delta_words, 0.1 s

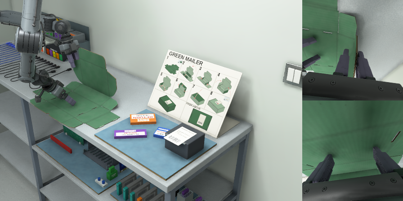R -425 830 1588, 43 78 45, -72 0 69, 94. L -407 713 1774, 26 95 -16, 68 -7 73, 21. Base. Camera 1701, 0 47 89, 100 -1 0

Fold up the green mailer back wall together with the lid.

R down 9 near 1 tipleft 1 L left 1 tipaway 0 close 1 B500500500
